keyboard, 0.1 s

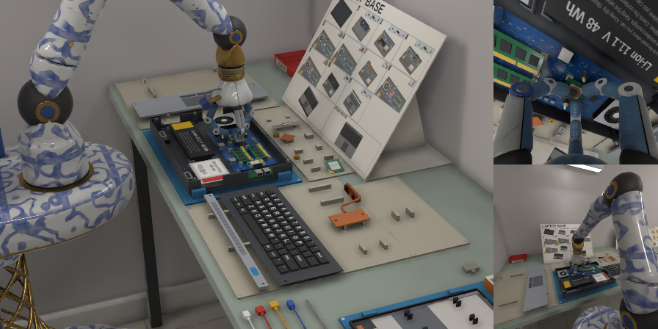R -56 824 1721, 0 100 0, -33 0 94, 21, tips 0 -19 132, 16 10 132, -16 9 132. Base. Camera 832, -1 46 89, 100 3 0

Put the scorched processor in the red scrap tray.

> r4 x15
